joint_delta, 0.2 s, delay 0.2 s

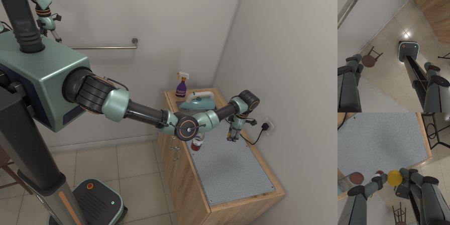R joints 43 49 49 -147 101 -52, 505 -656 302, 1 -2 -100, -93 -37 0, 23, tips 0 -20 145, 12 20 146, -12 20 146. L joints 13 123 138 -58 76 -50, 315 325 509, 0 0 -100, 0 -100 0, 126, tips 0 75 145, 12 -74 147, -12 -74 147. Torso joints 892. Camera -256 -635 1055, 65 29 -70, 51 -85 12

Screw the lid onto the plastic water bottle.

R498454563474530175485t500511496i500492498m500492497 L501499502500500501500
